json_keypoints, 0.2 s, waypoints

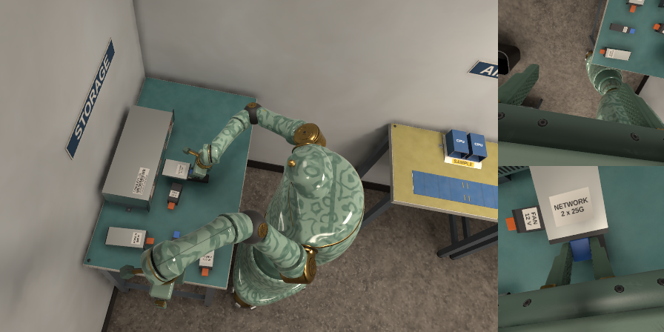R 487 -156 117, 35 0 -94, 1 -100 1, 25. L 432 388 610, 0 0 -100, 0 -100 0, 110. Base. Camera 331 559 1654, -4 -46 -89, -98 -15 13
{"right": {"points": [445.4, -156.1, 229.5, 486.6, -133.6, 116.8, 487.3, -178.7, 117.1]}, "left": {"points": [431.8, 388.4, 729.9, 431.9, 323.5, 609.9, 431.9, 453.5, 610.0]}, "base": [0.0, 0.0, 0.000]}

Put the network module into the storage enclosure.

{"right": {"points": [458.4, -156.8, 219.8, 500.1, -139.7, 107.2, 500.7, -174.9, 107.6]}, "left": {"points": [431.4, 388.3, 729.6, 431.3, 323.3, 609.6, 431.3, 453.3, 609.7]}, "base": [0.2, -0.2, 0.000]}
